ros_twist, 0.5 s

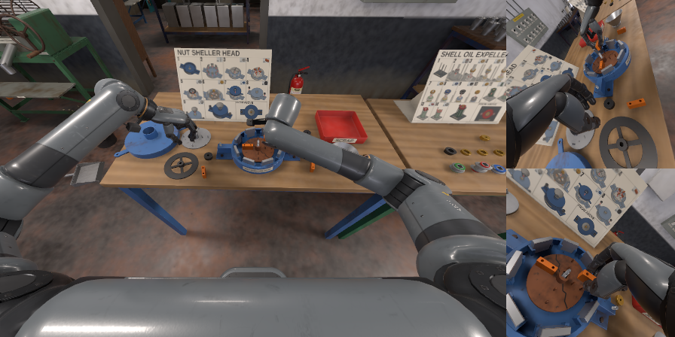R 604 -63 90, 0 0 -100, 100 -1 0, 6, tips 17 36 123, 25 59 125, 6 59 124, -13 42 58. L 559 243 124, 1 -1 -100, -53 85 -1, 25, tips 16 -26 124, 25 -68 124, 6 -67 125, -13 -40 67. Base. Head 0 54. Camera 123 0 551, 58 0 -81, 0 -100 0

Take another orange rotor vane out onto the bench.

right_twist: {linear: {x: 0.064, y: -0.061, z: 0.014}, angular: {x: 0.00, y: 0.00, z: 0.00}}
right_gripper: {position: 0.000}
right_thumb: {thumb_x: 0.002, thumb_y: 0.014, thumb_z: -0.008}
right_index: {index_x: 0.000, index_y: -0.006, index_z: -0.004}
right_middle: {middle_x: 0.000, middle_y: -0.004, middle_z: -0.002}
right_ring: {ring_x: 0.000, ring_y: 0.002, ring_z: -0.002}
left_twist: {linear: {x: 0.014, y: -0.072, z: 0.013}, angular: {x: 0.00, y: 0.00, z: 0.33}}
left_gripper: {position: 0.049}
left_thumb: {thumb_x: 0.000, thumb_y: 0.023, thumb_z: 0.000}
left_index: {index_x: 0.002, index_y: -0.023, index_z: 0.000}
left_middle: {middle_x: 0.000, middle_y: -0.024, middle_z: 0.000}
left_ring: {ring_x: 0.000, ring_y: 0.000, ring_z: 0.000}
cmd_vel: {linear: {x: 0.000, y: 0.000}, angular: {z: 0.000}}
head: {pan: 0.00, tilt: 0.00}
